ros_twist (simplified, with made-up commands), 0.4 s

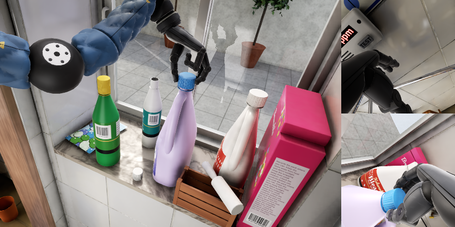R 535 -630 361, -23 -14 -96, 39 -92 4, 41, tips 17 17 123, 26 74 124, 6 74 125, -14 43 56. L 478 250 477, 0 0 -100, -100 0 0, 96, tips 17 13 122, 29 -106 123, 6 -107 125, -18 -107 121. Camera -23 -793 630, 78 28 -56, 40 -91 11

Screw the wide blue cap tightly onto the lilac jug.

right_twist: {linear: {x: 0.003, y: -0.001, z: 0.000}, angular: {x: -0.01, y: 0.01, z: -0.85}}
right_gripper: {position: 0.026}
right_thumb: {thumb_x: -0.003, thumb_y: -0.021, thumb_z: 0.005}
right_index: {index_x: 0.002, index_y: 0.011, index_z: 0.003}
right_middle: {middle_x: 0.000, middle_y: 0.011, middle_z: 0.005}
right_ring: {ring_x: 0.000, ring_y: 0.000, ring_z: 0.000}
left_twist: {linear: {x: 0.000, y: 0.001, z: 0.000}, angular: {x: 0.00, y: 0.00, z: 0.00}}
left_gripper: {position: 0.096}
left_thumb: {thumb_x: 0.000, thumb_y: 0.000, thumb_z: 0.000}
left_index: {index_x: 0.000, index_y: 0.000, index_z: 0.000}
left_middle: {middle_x: 0.000, middle_y: 0.000, middle_z: 0.000}
left_ring: {ring_x: 0.000, ring_y: 0.000, ring_z: 0.000}
